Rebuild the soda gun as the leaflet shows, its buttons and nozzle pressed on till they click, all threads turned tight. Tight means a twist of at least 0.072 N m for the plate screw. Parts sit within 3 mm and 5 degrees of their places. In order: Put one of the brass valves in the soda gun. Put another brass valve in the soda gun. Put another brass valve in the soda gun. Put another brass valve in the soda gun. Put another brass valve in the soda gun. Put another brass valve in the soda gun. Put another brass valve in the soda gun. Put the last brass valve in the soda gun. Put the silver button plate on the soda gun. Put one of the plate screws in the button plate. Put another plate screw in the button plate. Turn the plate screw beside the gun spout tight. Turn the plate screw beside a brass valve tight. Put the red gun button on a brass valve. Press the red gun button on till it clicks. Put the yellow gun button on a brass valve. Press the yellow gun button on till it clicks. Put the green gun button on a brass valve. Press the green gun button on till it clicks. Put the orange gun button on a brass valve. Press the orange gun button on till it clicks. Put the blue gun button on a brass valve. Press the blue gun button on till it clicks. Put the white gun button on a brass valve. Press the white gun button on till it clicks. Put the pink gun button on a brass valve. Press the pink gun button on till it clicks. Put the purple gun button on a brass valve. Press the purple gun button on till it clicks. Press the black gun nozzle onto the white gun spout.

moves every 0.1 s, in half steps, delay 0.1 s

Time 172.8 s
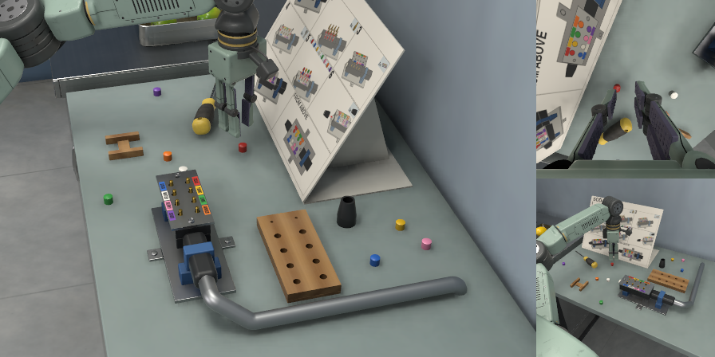C537 R488712574499600499427499432028e401672579

R506542516
R503524503
hold
hold
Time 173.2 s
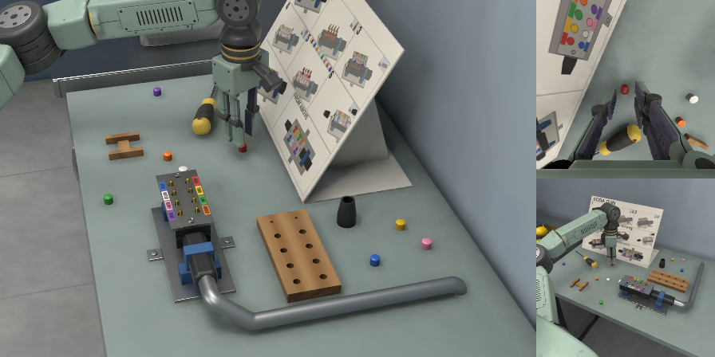C537 R489719577500600500428500431028e401677581

hold
R500510500
R502520501
R502524501
R503520499
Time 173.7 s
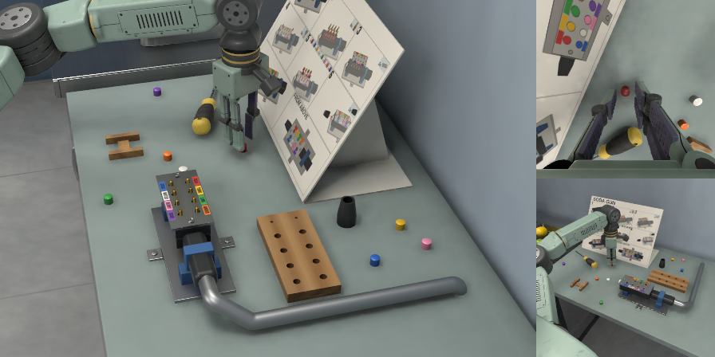C537 R490722577500600500428500431028e401678581

R501512498
R500506500
R500502500
R500502500500500500472
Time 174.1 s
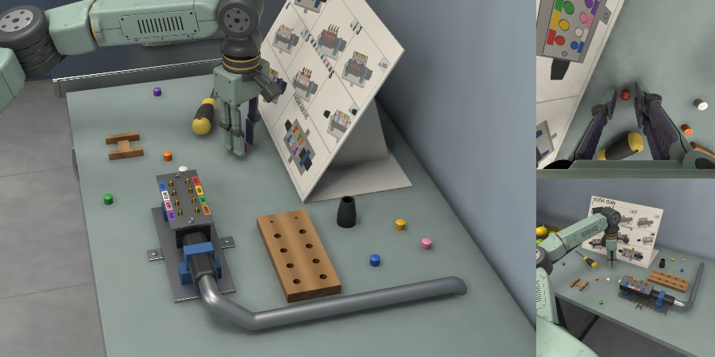C537 R490724577500600500428500431028e401679581

hold
hold
hold
hold
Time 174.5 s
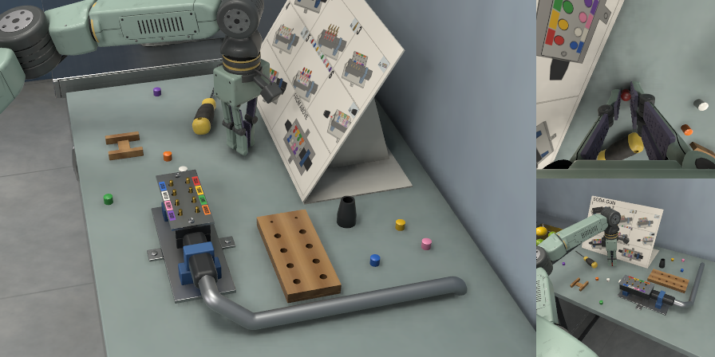C537 R490724577500600500428500431014e401679581

hold
hold
hold
R500496500
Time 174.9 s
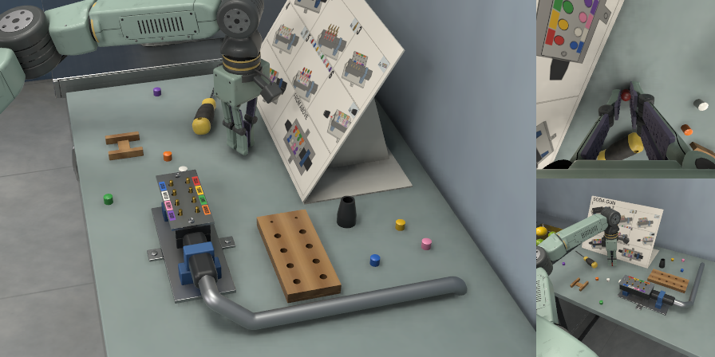C537 R490724577500600500428500431013e401679581

R499472497
R497446492500498500500
R489428475500494500500
R481426459500490500500
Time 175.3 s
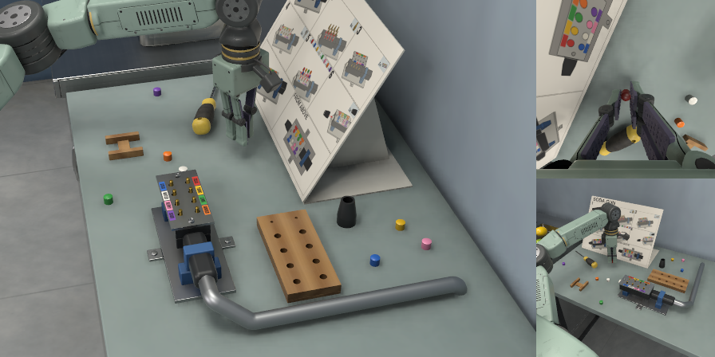C537 R489717576500600500429500430013e401676581

R472432437500486500500
R464442420499484502500
R457456406499482502500
R455466401499482502500
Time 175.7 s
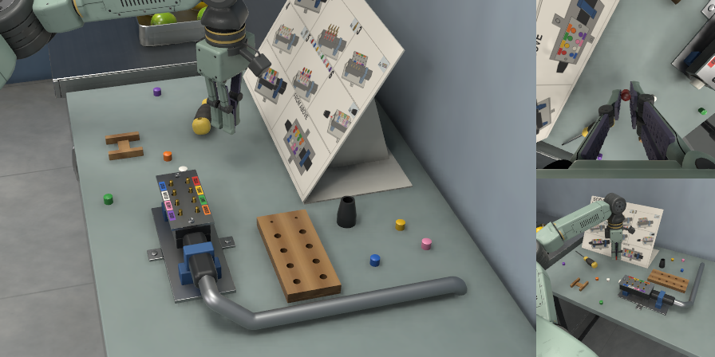C537 R483704562501600500436501423013e398668579

R453470395499482502500
R452476397499484502500
R457484406497486501500
R461494417497488501500
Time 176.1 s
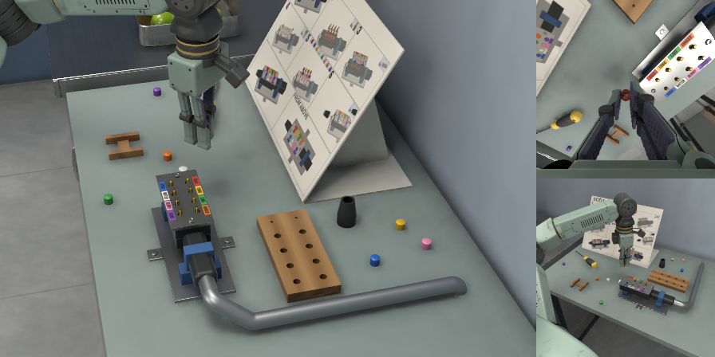C537 R473698541500600501446501416013e395662577

R474508442497492501500
R483520464
R494518484
hold
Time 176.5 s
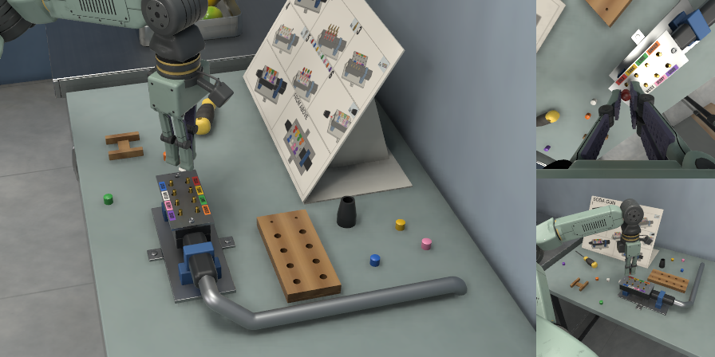C537 R468700530500600500450500414013e394659577

hold
hold
R504510500
R510522498
R508526497
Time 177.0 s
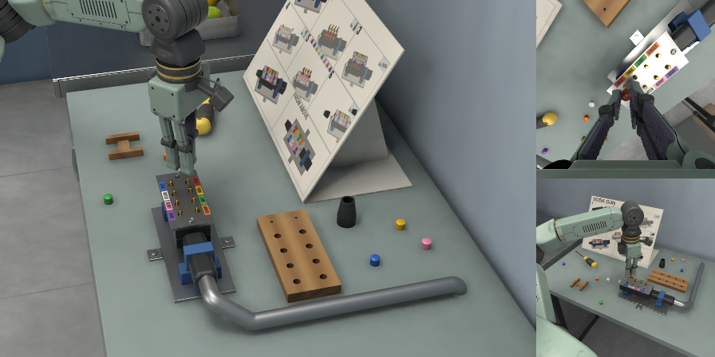C537 R469701530500600500449500414013e394660577

R503522499
R500514500
R500510500500500500510
R500506500500500500504
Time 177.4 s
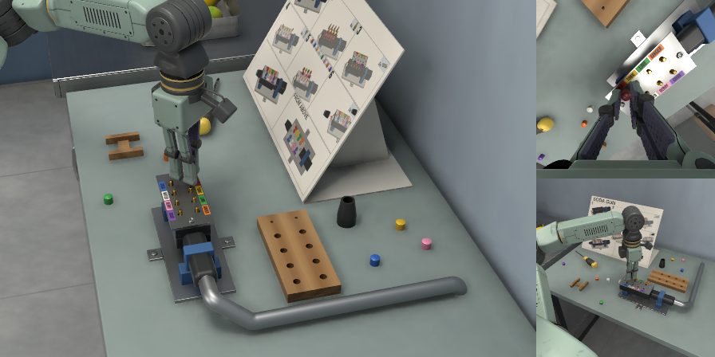C537 R470705530500600500449500414013e395662577

R500500500
R500492500
R500486500500500500483
hold
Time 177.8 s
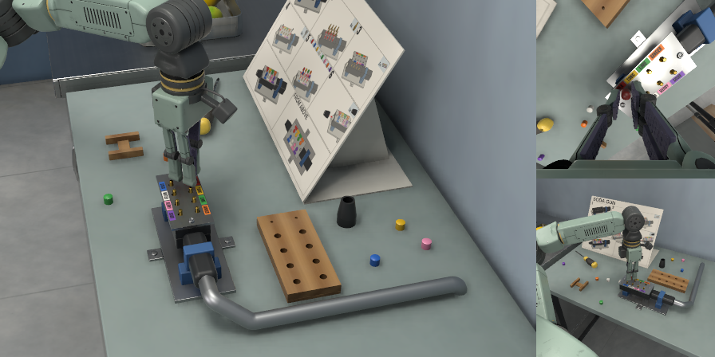C537 R470705530500600500449500414016e395662577

hold
hold
R500502500
R500512500
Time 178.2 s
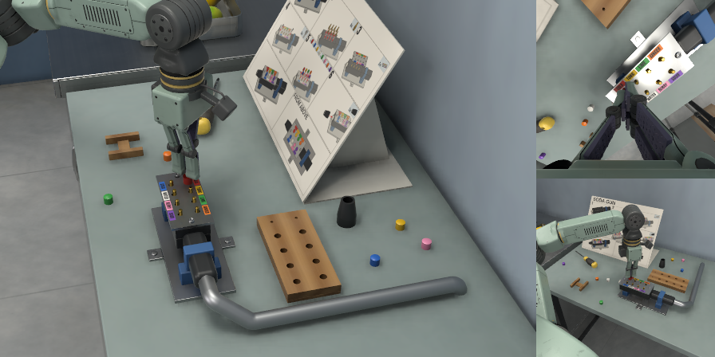C537 R470704530500600500449500414000e395661577

R500522500
R500524500
R502528501
R502528501
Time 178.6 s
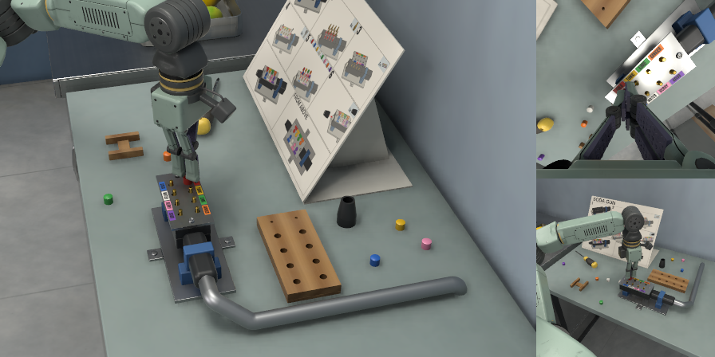C537 R470705530501600500450500414000e395662578

hold
hold
R500510500
R504494500499500502510
R518478499500500500506
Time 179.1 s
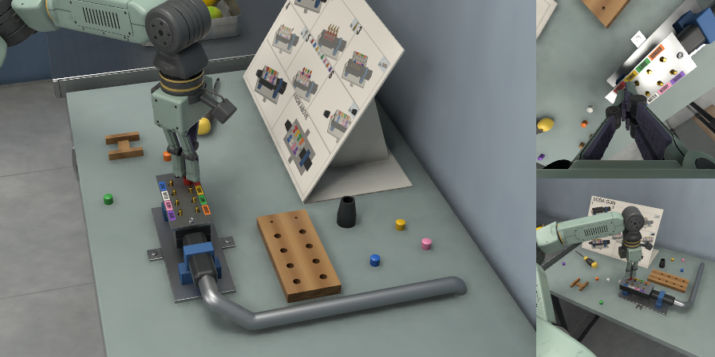C537 R470705530500600500450500414000e395662577

R537466497499498497528
R569474492497490492500
R601490491493480486500
R616502491491474481500
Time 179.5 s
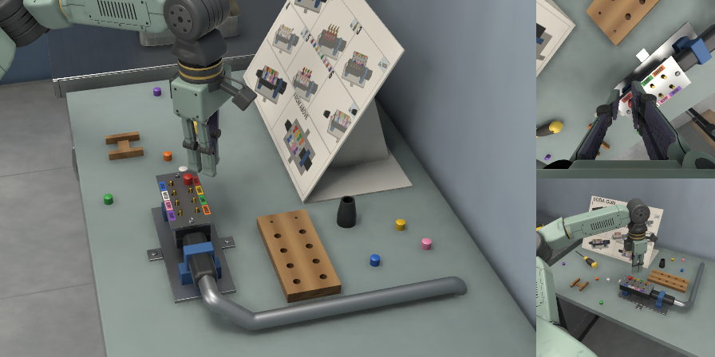C537 R480700529503600498454500411022e400660574

R619506490492474479500e563530476
R620510491494474480500e568544476
R617514489494474480500
R620514491495472478500
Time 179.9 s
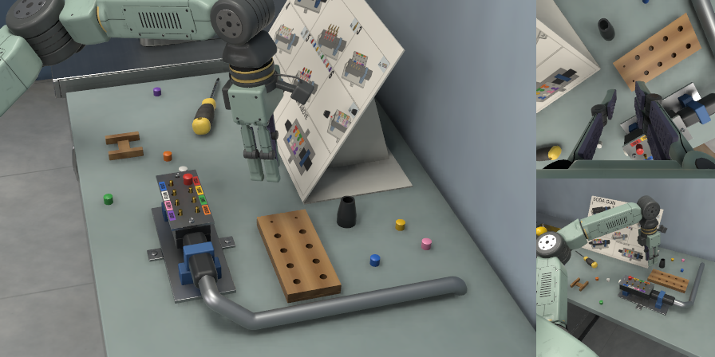C537 R504702527516599494470499404028e413665568

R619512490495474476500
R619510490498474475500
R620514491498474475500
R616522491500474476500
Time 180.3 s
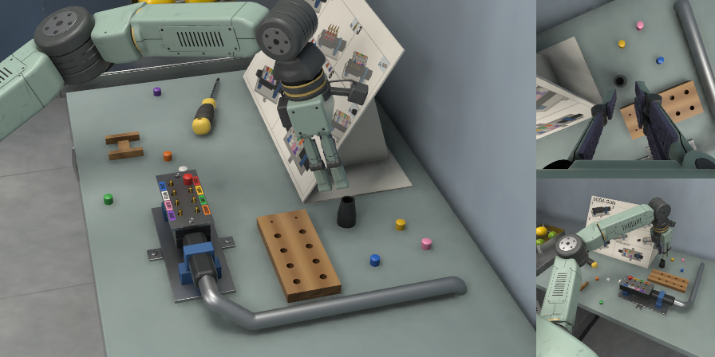C537 R528704525531595496488500401028e425669559

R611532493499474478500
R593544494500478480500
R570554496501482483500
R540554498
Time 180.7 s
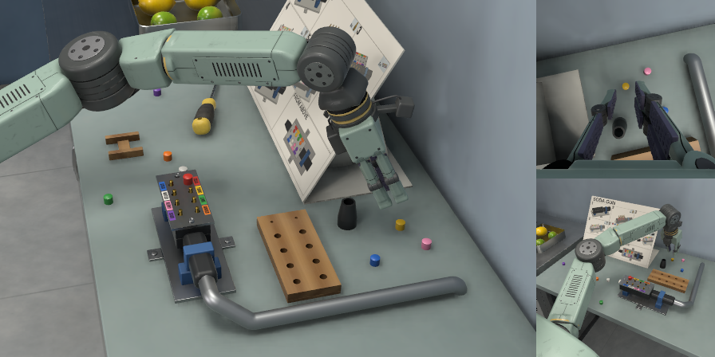C537 R548711523543590502505499400028e436674548

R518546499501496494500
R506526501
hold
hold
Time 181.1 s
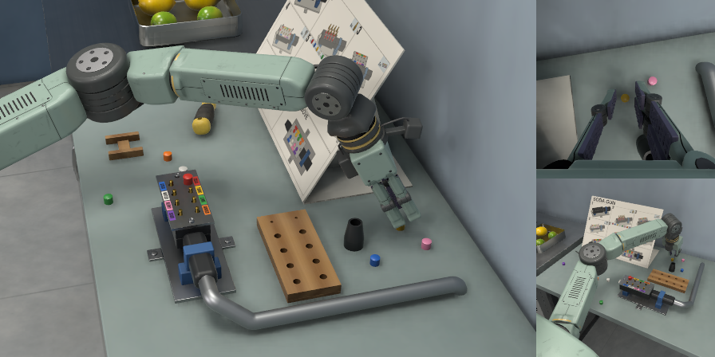C537 R552719523547588504508500400028e438678547

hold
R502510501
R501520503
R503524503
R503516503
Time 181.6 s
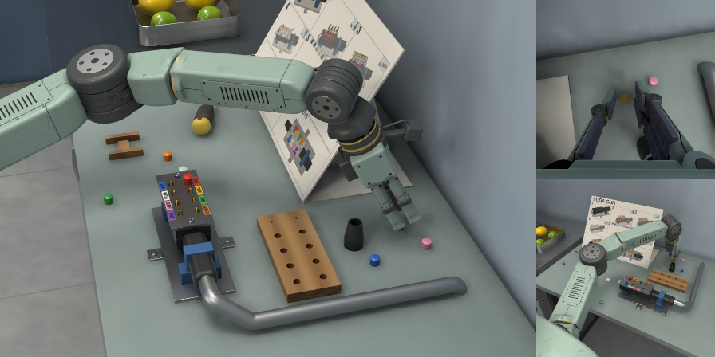C537 R552721523547588503508500400028e438679548

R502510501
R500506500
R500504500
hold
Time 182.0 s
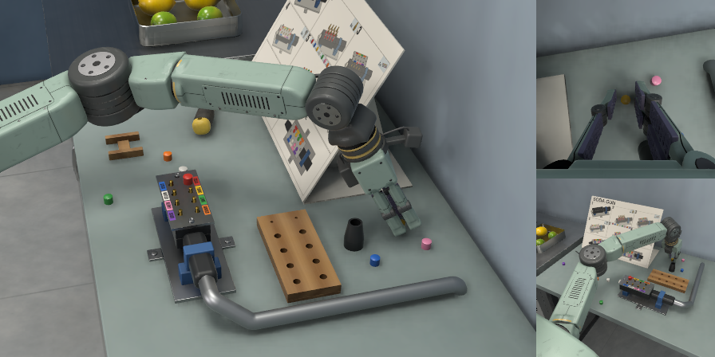C537 R553723524547588503508500400028e438680548

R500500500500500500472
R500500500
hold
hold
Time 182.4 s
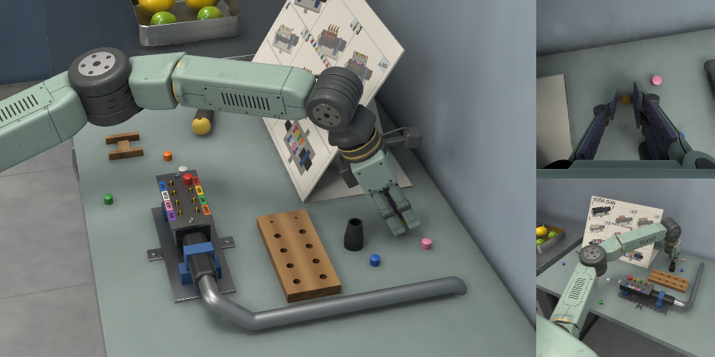C537 R553723524547588503508500400020e438680548

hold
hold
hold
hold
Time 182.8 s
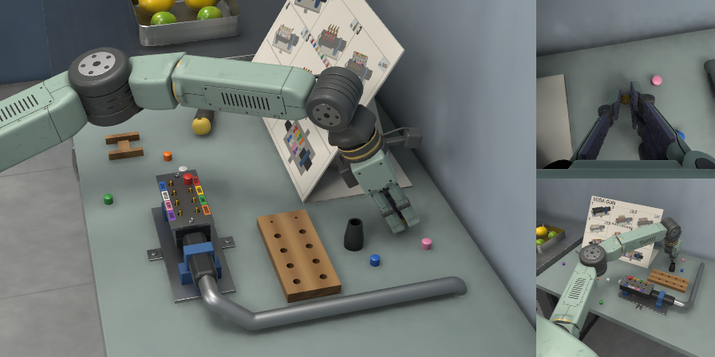C537 R553723524547588503508500400014e438680548

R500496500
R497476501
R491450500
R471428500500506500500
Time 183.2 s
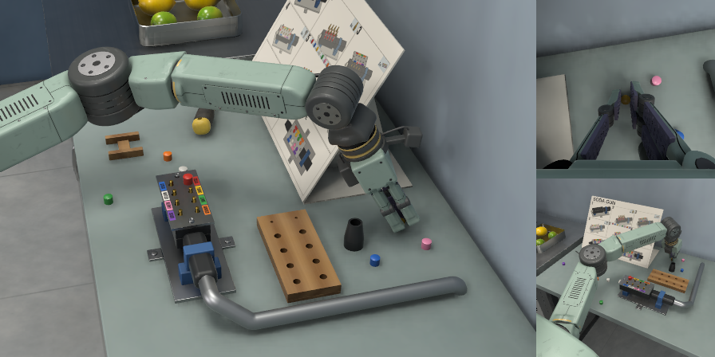C537 R553722524547588503508500400014e438680548

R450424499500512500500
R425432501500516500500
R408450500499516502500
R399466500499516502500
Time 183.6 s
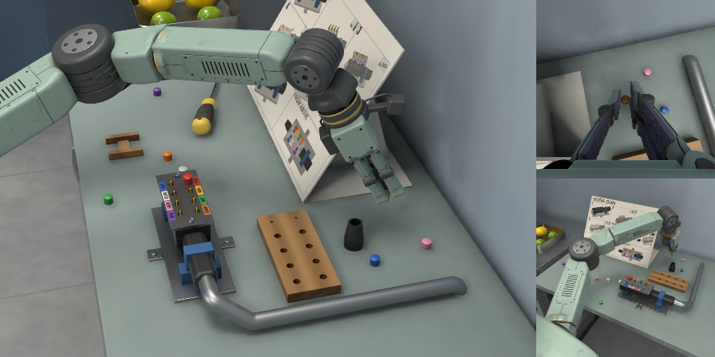C537 R543707524548588501501500400014e431672554

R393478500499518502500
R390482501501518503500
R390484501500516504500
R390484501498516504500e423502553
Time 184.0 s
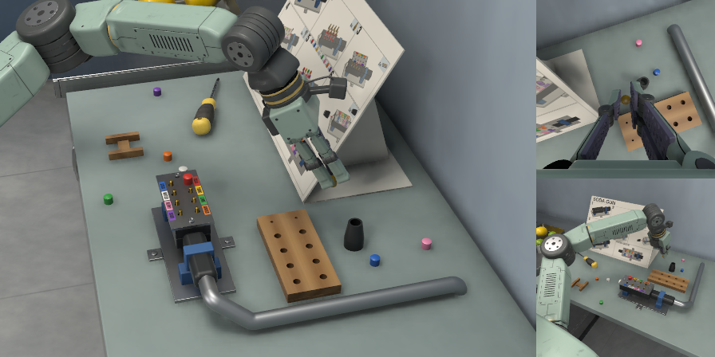C537 R522701524548588495490501401014e415668569

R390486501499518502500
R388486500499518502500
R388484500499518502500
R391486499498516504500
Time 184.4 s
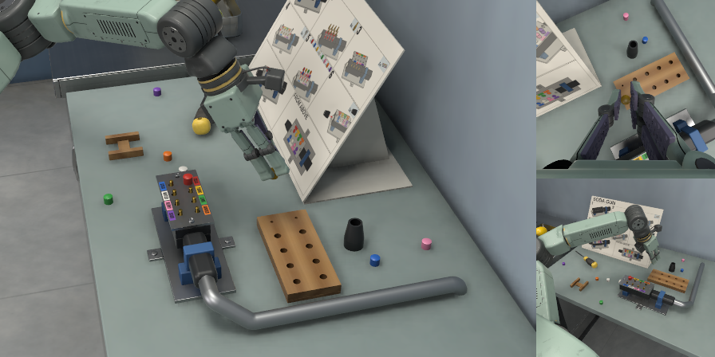C537 R500698524547588490478501402014e398668579

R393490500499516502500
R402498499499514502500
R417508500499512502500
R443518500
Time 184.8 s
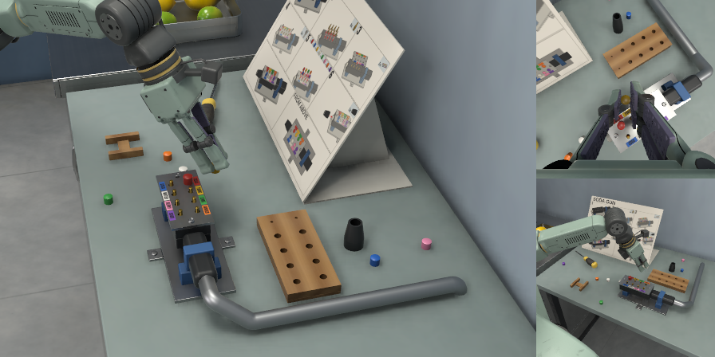C537 R478696524546588485468500405014e382670585

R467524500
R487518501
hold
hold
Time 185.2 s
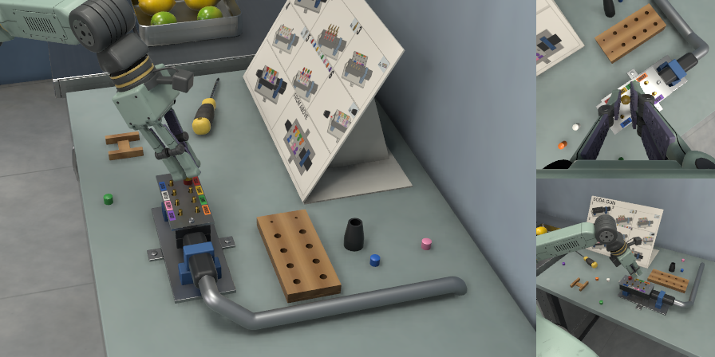C537 R470699524544588484466500406014e375674588

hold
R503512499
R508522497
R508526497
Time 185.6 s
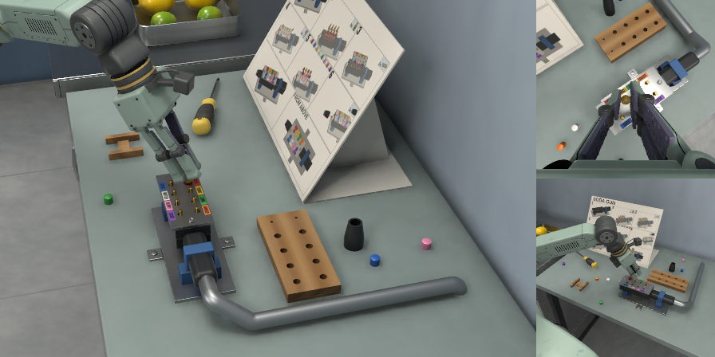C537 R470701524544588484466500406014e376674588

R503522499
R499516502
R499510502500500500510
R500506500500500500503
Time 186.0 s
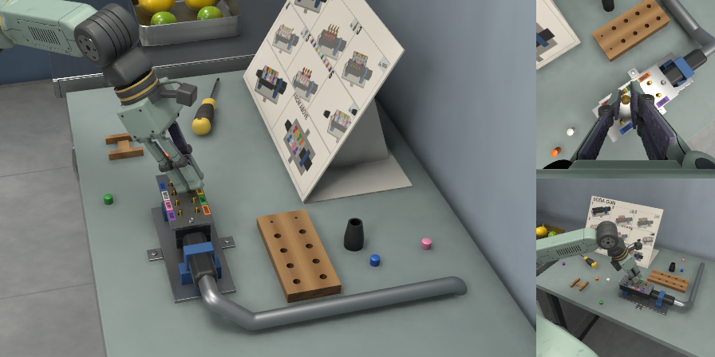C537 R471705524544588484466500406014e376676588

R500500500
R500488500
R500480500501500503500
R501482498505500513500
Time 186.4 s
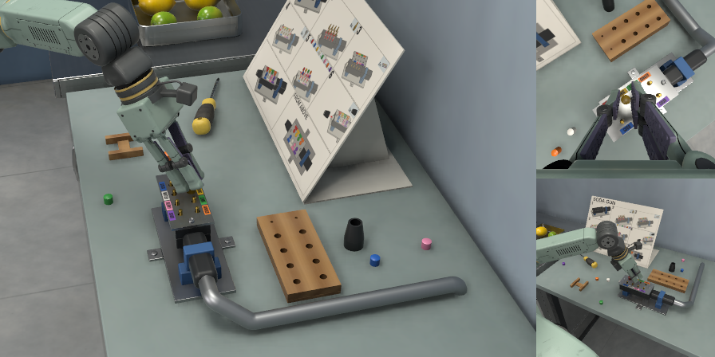C537 R471704524544588484466500406017e376676588

R500488500509500524500
R500494500512500532500
R500498500511500534500
R501500498513500534500
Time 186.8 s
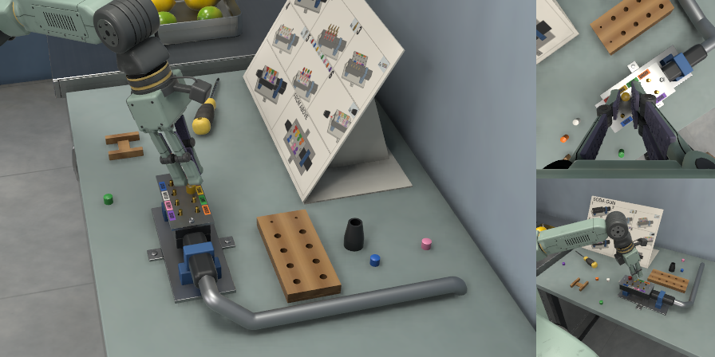C537 R471702524528595489465500406017e383669585

R502502501512500532483
R502506501512500532500
R500510500511500529500
R501512498509500519500
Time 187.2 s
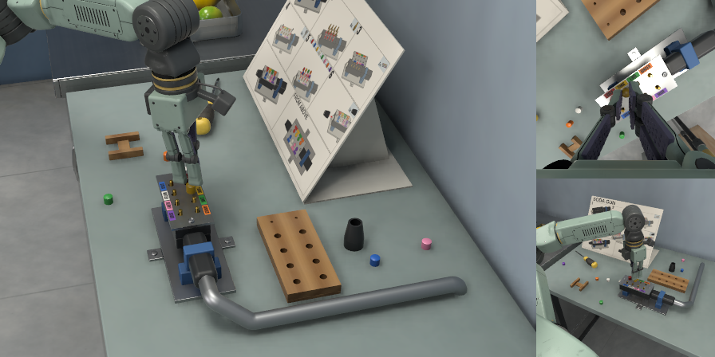C537 R471703524505600497465499406006e394661578

R500510500
R500516500
R500522500
R500524500
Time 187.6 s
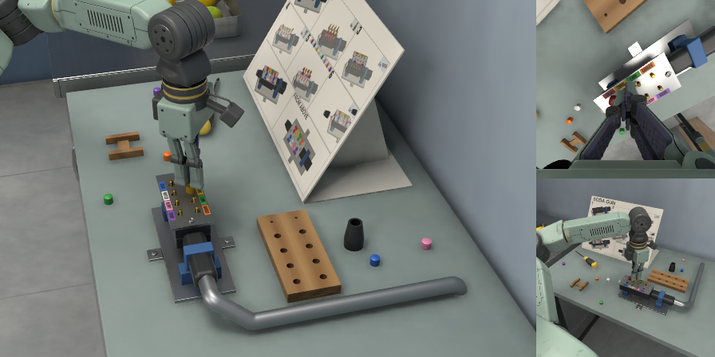C537 R471705524500600500465500406000e399660575

R500526500
R500528500
hold
hold
R502510501
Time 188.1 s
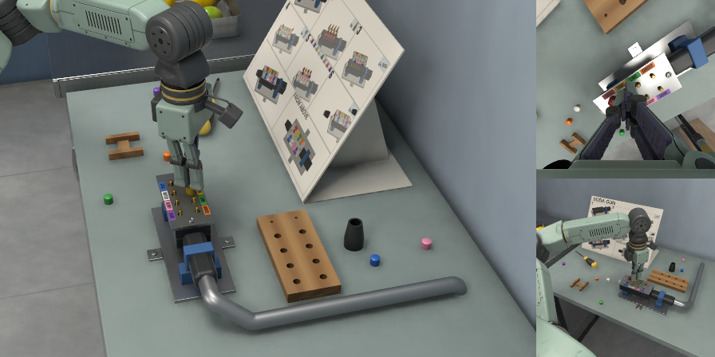C537 R471705524501600500466501406000e398661575

R499496502499500502510
R486484507499500502506
R468478512500502500526
R441486524500504500500
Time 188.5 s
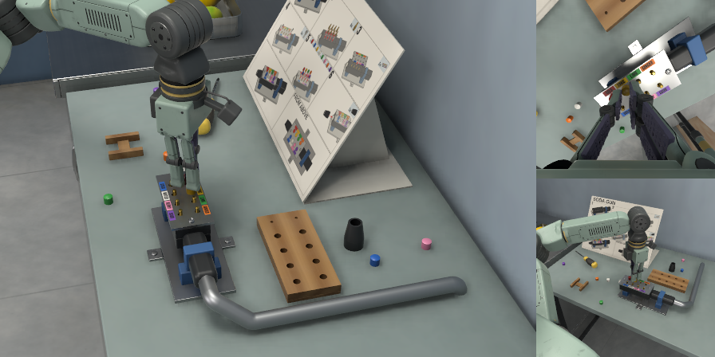C537 R470704525500600500465500406012e398660575

R420502536500506500500
R404516542500508500500
R405522540499508502500
R410530538499508502500
